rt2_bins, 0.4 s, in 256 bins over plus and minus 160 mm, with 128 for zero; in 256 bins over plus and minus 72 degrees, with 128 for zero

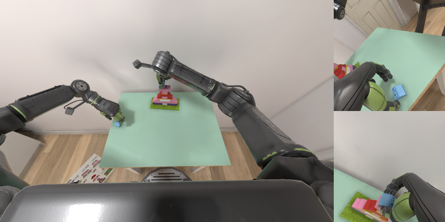R 572 21 923, 3 4 -100, 99 -12 2, 26, tips 15 25 124, 24 65 126, 6 66 125, -10 43 55, -22 41 51. L 414 282 803, 0 -1 -100, 31 95 -1, 54, tips 15 -12 124, 24 -81 125, 7 -82 125, -10 -41 66, -21 -39 59. Base. Head -1 55. Camera 95 1 1343, 57 -1 -82, -2 -100 0

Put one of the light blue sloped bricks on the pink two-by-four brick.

0 126 128 128 128 128 128 226 128 128 128 128 128 128 128 128 128 128 128 128 128 128 128 128 128 128 128 128 128 111 128 128 128 128 128 128 128 128 128 128 128 128 128 128 128 128 128 128 128 128
